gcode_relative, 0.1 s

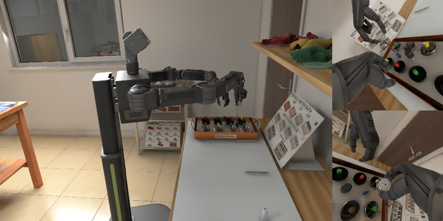R 661 54 206, 0 -2 -100, 66 75 -1, 33, tips 13 16 105, 20 62 106, 5 61 105, -9 35 47, -18 35 43. L 606 172 161, 0 -1 -100, -69 72 -1, 26, tips 13 -20 105, 20 -59 105, 6 -59 106, -8 -33 55, -18 -33 50. Base. Camera 61 -1298 709, 11 93 -35, 99 -14 -6

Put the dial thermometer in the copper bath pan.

T1 G91 G1 X0.0 Y0.3 Z-2.2 A-0.4 B-0.1 C0.0 S18.5
T2 G91 G1 X0.0 Y0.0 Z0.0 A0.0 B0.0 C0.0 S26.3
